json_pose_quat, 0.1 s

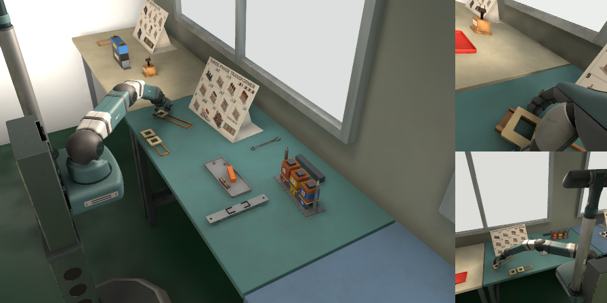R 546 634 869, -15 31 -94, 90 44 0, 70, tips 15 4 124, 23 89 126, 6 89 125. Base. Camera -70 -1201 1994, 39 71 -59, 87 -49 -1
{"arm": {"position": [0.546, 0.634, 0.869], "rotation": [0.148, -0.523, -0.834, -0.092], "gripper": 0.070, "thumb": [0.015, 0.004, 0.124], "index": [0.023, 0.089, 0.126], "middle": [0.006, 0.089, 0.125]}, "base": [0.000, 0.000, 0.000]}

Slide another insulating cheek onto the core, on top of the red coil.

{"arm": {"gripper": 0.063, "thumb": [0.015, 0.009, 0.124], "index": [0.023, 0.084, 0.126], "middle": [0.006, 0.083, 0.125]}}
